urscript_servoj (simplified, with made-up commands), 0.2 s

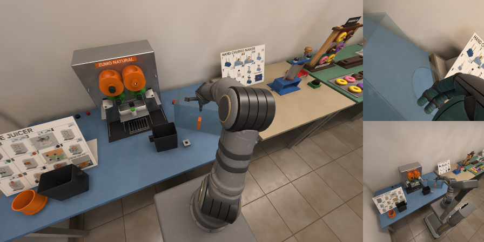R joints 38 19 21 111 -49 21 56, 505 -176 222, 0 -1 -100, 82 -58 0, 42, tips 13 12 104, 18 67 105, 3 67 105. Torso joints 578. Base. Camera 11 131 786, 60 -23 -77, -36 -93 0
servoj([0.6657, 0.3243, 0.3657, 1.9458, -0.8522, 0.3731, 0.9847])
rq_move(121)
set_thumb([0.013, 0.012, 0.104])
set_index([0.018, 0.067, 0.105])
set_middle([0.003, 0.067, 0.105])
set_torso([0.578])
set_base([0.000, 0.000, 0.0000])

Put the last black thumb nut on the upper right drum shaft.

servoj([0.6644, 0.3304, 0.3656, 1.9382, -0.8522, 0.3756, 0.9835])
rq_move(118)
set_index([0.018, 0.068, 0.105])
